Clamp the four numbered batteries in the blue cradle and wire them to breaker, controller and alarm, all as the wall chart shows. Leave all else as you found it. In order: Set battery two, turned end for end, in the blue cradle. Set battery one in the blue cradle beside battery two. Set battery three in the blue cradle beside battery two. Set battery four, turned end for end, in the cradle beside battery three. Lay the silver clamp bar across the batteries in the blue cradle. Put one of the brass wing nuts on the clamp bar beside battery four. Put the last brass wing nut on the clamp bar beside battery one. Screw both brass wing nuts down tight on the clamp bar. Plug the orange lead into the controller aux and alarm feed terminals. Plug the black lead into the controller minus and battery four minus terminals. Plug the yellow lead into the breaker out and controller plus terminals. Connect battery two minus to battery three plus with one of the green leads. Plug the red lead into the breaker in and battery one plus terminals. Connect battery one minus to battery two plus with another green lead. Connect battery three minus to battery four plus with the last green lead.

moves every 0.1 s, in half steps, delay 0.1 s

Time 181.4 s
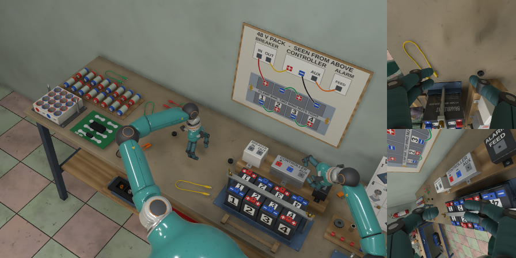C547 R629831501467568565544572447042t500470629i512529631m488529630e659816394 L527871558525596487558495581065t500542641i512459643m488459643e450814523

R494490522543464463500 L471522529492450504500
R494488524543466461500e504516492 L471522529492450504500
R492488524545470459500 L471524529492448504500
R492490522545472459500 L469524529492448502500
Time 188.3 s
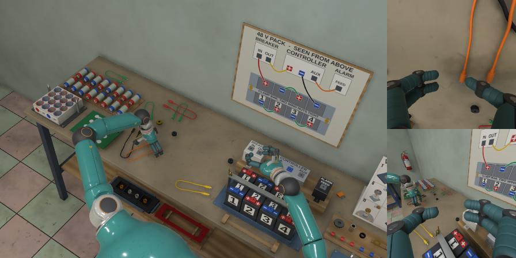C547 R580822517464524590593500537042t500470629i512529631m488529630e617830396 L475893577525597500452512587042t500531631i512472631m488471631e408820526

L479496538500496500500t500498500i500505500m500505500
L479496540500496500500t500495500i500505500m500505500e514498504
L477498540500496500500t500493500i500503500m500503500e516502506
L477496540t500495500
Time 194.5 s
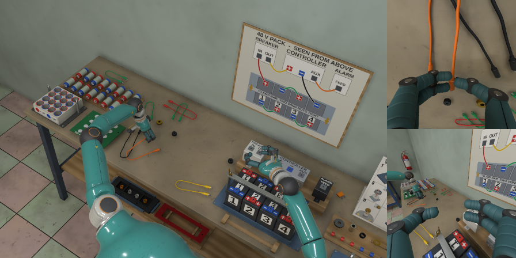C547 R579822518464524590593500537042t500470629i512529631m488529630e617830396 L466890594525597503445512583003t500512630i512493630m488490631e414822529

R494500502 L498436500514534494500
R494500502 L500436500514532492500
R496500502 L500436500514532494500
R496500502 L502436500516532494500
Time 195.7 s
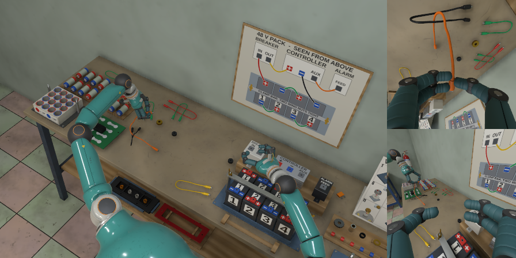C547 R576822519463524590592500538042t500470629i512529631m488529630e617830398 L466847594544589512511481597003t500512630i512493630m488490631e405812523

R496500502 L500436500518528494500
R496500502 L500434500520528496500
R496502502 L500434500522530496500
R496500502 L500428500524532496500
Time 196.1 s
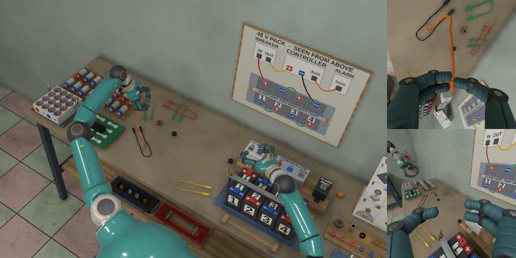C547 R575822520463524590592500538042t500470629i512529631m488529630e617830399 L466833594550585515530466589003t500512630i512493630m488490631e406808522

R496500502 L500410500530538495500
R496500502 L500392500536546493500
R496500502 L502384498540548493500
R496500502 L506386494544550493500
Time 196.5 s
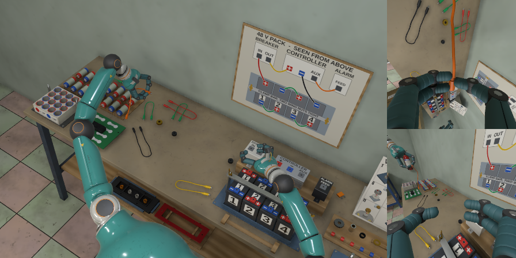C547 R574822520463524590592500538042t500470629i512529631m488529630e617830400 L466813594559579518552446567003t500512630i512493630m488490631e410803522

R496500500 L526410480546550493500t500479484i500515490m500518488
R496500500 L549438463546548493500t500477482i500517488m500520487
R496500502 L567466449546544491500t500476480i500519487m500522485e454512491
R496500502500498500500 L581486437546542491500e444520489
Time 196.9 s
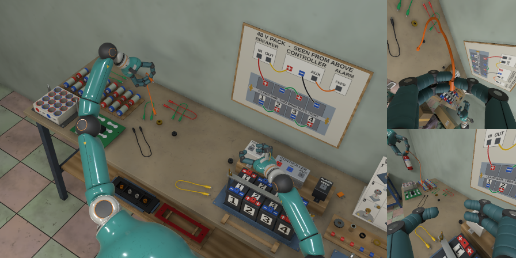C547 R573822520463524590592500538042t500470629i512529631m488529630e617830400 L472793589570569519566428523003t500512630i512493630m488490631e414798521

R496500502 L591496428548542491500e452520489
R498502502 L597498426550542491500t500475479
R498500502 L599498424552542491500
R496498502 L599496424554540489500
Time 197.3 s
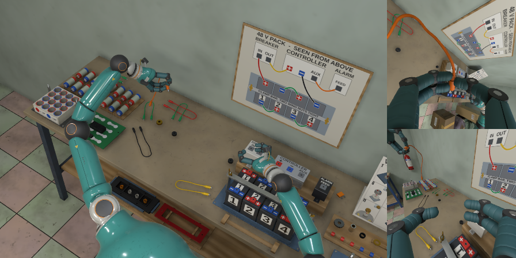C547 R572823521462524589592500539042t500470629i512529631m488529630e616830401 L491790574579558519561425474003t500512631i512493630m488490631e405802519

R496500502 L597498424554540489500
R496500502 L597498424554538489500
R496500502 L599496424556536489500t500477481i500518488m500521486
R496500502 L597496424558534489500t500480485i500515490m500518489e528502513
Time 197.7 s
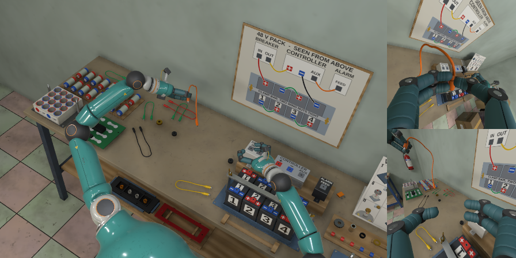C547 R572822521462524589592500539042t500470629i512529631m488529630e616830402 L513789558588544516541441430003t500512631i512493631m488490632e405805520

R496500502 L593496428556532487500t500481486i500514491e534504515
R496500502 L587496432552530487500t500479483i500516489m500519488e542504517
R496502502 L573500445544524489500t500481486i500515491m500517490e540504515
R496498502 L557496455536518491500
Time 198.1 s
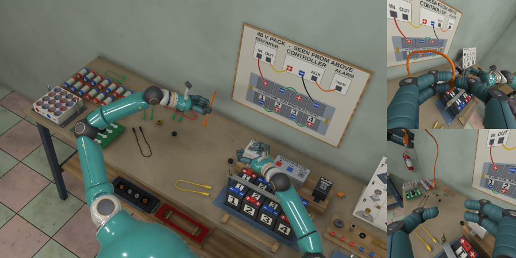C547 R571823522462524589592500539042t500470629i512529631m488529630e616830402 L533788542595531509518475405003t500512631i512493631m488490632e413806524

R496502502 L547498463528514493500
R496500502 L541498467524512494500
L526498480516508494500
L510500492
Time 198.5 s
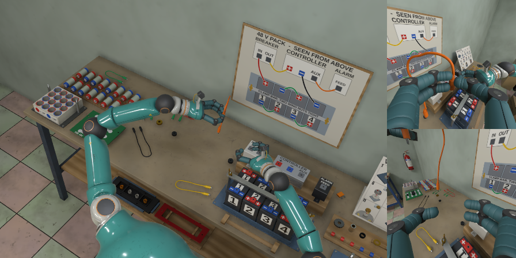C547 R570822522462524589592500539042t500470629i512529631m488529630e616830403 L545787533597524504505497400003t500512631i512493631m488490632e421806526

L500500500
hold
hold
hold
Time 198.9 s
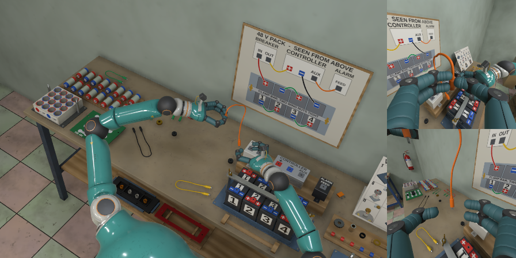C547 R570822522462524589592500539042t500470629i512529631m488529630e616830403 L546787532597522504504500400003t500512631i512493631m488490632e421806527

L500500500
hold
hold
hold
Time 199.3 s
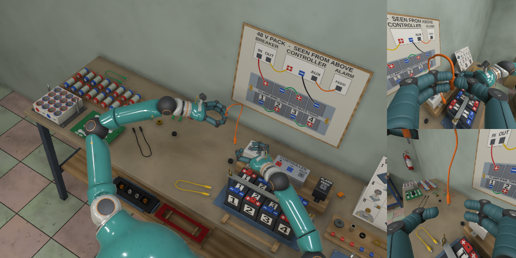C547 R570822522462524589592500539042t500470629i512529631m488529630e616830403 L546787532597522504504500400003t500512631i512493631m488490632e421806527

hold
hold
hold
hold
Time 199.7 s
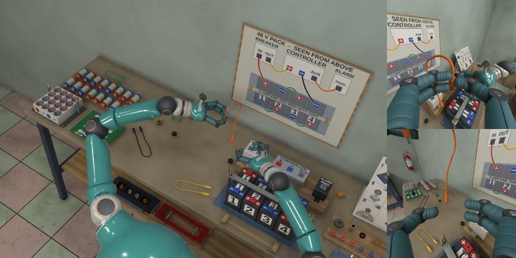C547 R570822522462524589592500539042t500470629i512529631m488529630e616830403 L546787532597522504504500400003t500512631i512493631m488490632e421806527

hold
hold
hold
hold
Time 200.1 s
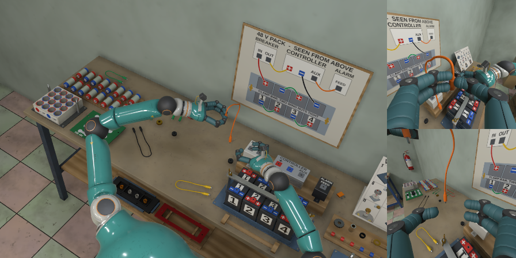C547 R570822522462524589592500539042t500470629i512529631m488529630e616830403 L546787532597522504504500400003t500512631i512493631m488490632e421806527

hold
hold
hold
hold
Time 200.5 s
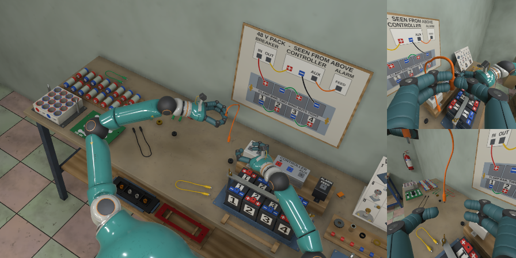C547 R570822522462524589592500539042t500470629i512529631m488529630e616830403 L546787532597522504504500400003t500512631i512493631m488490632e421806527

hold
hold
hold
hold
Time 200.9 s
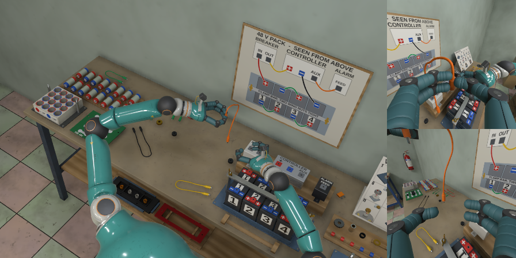C547 R570822522462524589592500539042t500470629i512529631m488529630e616830403 L546787532597522504504500400003t500512631i512493631m488490632e421806527

hold
hold
hold
hold
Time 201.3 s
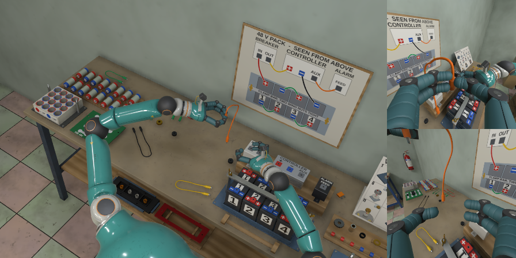C547 R570822522462524589592500539042t500470629i512529631m488529630e616830403 L546787532597522504504500400003t500512631i512493631m488490632e421806527

hold
hold
hold
hold
hold
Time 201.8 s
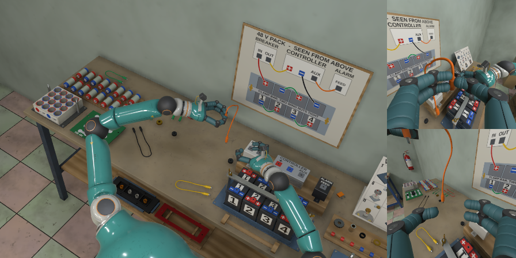C547 R570822522462524589592500539042t500470629i512529631m488529630e616830403 L546787532597522504504500400003t500512631i512493631m488490632e421806527

hold
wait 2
R496506504
R474530522504504502500i500501500m500501500
R451558541508508504500
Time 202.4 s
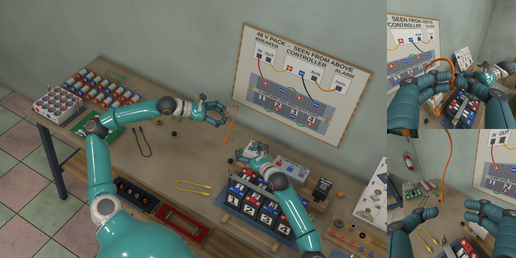C547 R569823523463524590592500538042t500470629i512529631m488529630e616830403 L546787532597522504504500400003t500512631i512493631m488490632e421806527

R437572549510508504500
R437570549510508504500
R461542531508506502500
R488514510
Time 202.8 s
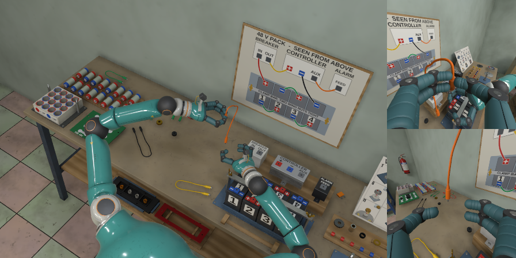C547 R556838533467517593594501534043t500470629i512530631m488529630e613843415 L546787532597522504504500400003t500512631i512493631m488490632e421806527

hold
hold
R500500500
hold
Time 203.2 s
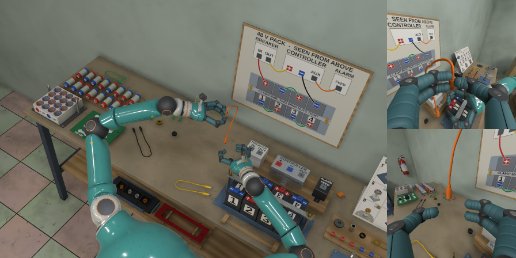C547 R556838534467516593594500533043t500470629i512530631m488529630e612846417 L546787532597522504504500400003t500512631i512493631m488490632e421806527

hold
hold
R494490514492500502500t500506500i500495500m500495500
R489482528484500504500
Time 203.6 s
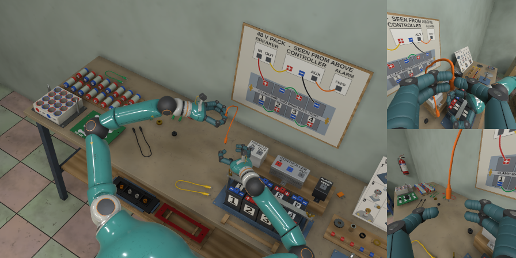C547 R556838534467517593594500533043t500470629i512530631m488529630e612846417 L546787532597522504504500400003t500512631i512493631m488490632e421806527

R487480534480500504500i500495500m500495500
R489482532480498504500i500495500m500495500
R487488532486498504500t500502500i500495500m500495500
R489498530492500502500i500495500m500495500
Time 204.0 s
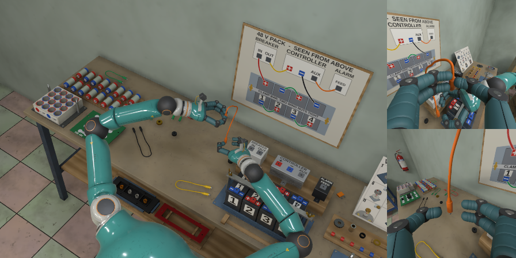C547 R553834541466528590594508533031t500475629i512523631m488523630e609837425 L546787532597522504504500400003t500512631i512493631m488490632e421806527

R492502518t500503500i500495500m500495500
Rt500503500i500495500m500495500
Rt500504500i500495500m500495500
Rt500504500i500495500m500495500
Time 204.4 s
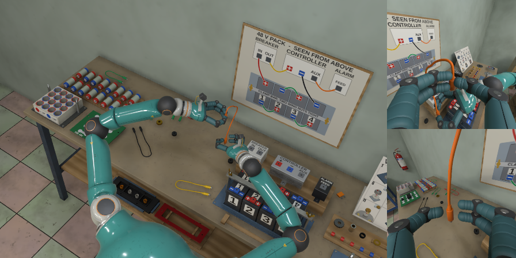C547 R552835544466530589594510533022t500478630i512518631m488518630e607836430 L546787532597522504504500400003t500512631i512493631m488490632e421806527

Rt500504500i500495500m500495500
Rt500504500i500495500m500495500
Rt500504500i500495500m500495500
R500498500t500504500i500495500m500495500
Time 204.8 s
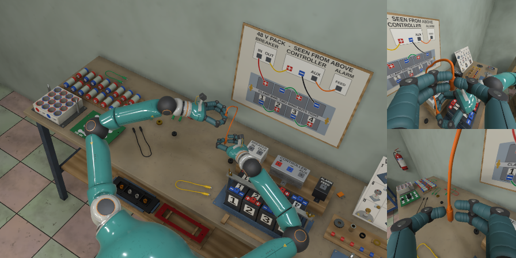C547 R552835544466530589594509533012t500483630i512512631m488512630e607836429 L546787532597522504504500400003t500512631i512493631m488490632e421806527

Rt500504500i500495500m500495500
Rt500500499i500495500m500498500
Rt500505497i500496498m500496498
Rt500515491i500489493m500489493
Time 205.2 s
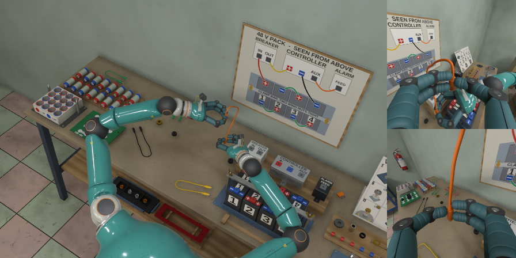C547 R552834544466530589594509533007t500484630i512508631m488509631e607835429 L546787532597522504504500400003t500512631i512493631m488490632e421806527

Rt500522484i500483488m500482488
Rt500524482i500481486m500480486
hold
Rm500479486
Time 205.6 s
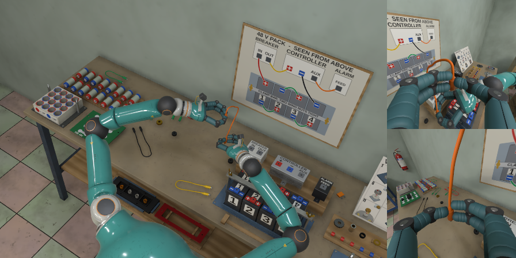C547 R552834544466530589594509533004t500487629i512507630m488509631e607835429 L546787532597522504504500400003t500512631i512493631m488490632e421806527

R502502498t500523482i500481487 L500504500
R514504488500502498500 L502528504502498502500
R526508478502502494500 L504558508
R531512471502502492500 L508588512500496502500
